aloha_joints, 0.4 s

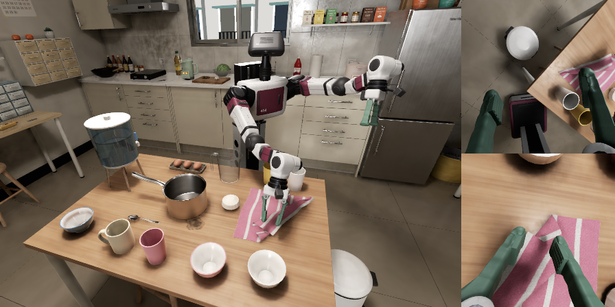R joints 54 16 47 -7 -84 -125, 630 -365 72, 28 -37 -88, -79 -62 1, 34. L joints 92 22 33 -147 109 -152, 616 95 342, 23 -24 -94, 22 -93 29, 100. Torso joints 668. Camera 1087 -750 687, -77 39 -50, 47 88 -3
[1.610, 0.377, 0.572, -2.562, 1.899, -2.653, 1.00, 0.946, 0.272, 0.812, -0.116, -1.472, -2.180, 0.34, 0.668]

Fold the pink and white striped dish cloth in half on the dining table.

[1.609, 0.377, 0.571, -2.562, 1.898, -2.654, 1.00, 0.951, 0.222, 0.701, -0.181, -1.382, -2.081, 0.34, 0.668]
